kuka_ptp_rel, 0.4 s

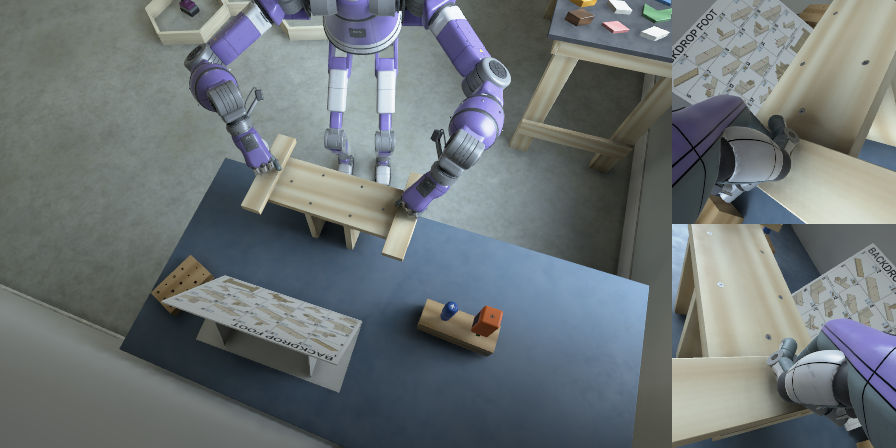R joints 92 50 -41 102 72 -80 4, 569 -203 186, -1 0 -100, 82 58 -1, 0, tips 40 82 86, 20 43 64, 6 39 63, -10 38 59. L joints 106 37 -52 66 -97 76 152, 661 199 181, 0 0 -100, -64 77 0, 0, tips 38 -81 85, 20 -43 64, 5 -40 64, -10 -38 59. Torso joints 346. Base. Camera 1165 132 1194, -40 -11 -91, -11 99 -8

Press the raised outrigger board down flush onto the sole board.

R: PTP_REL {A1 2.02, A2 -3.90, A3 -0.87, A4 -9.91, A5 -0.72, A6 1.20, A7 -6.35}
L: PTP_REL {A1 -0.27, A2 -0.01, A3 -0.04, A4 0.01, A5 -0.06, A6 -0.26, A7 -0.09}
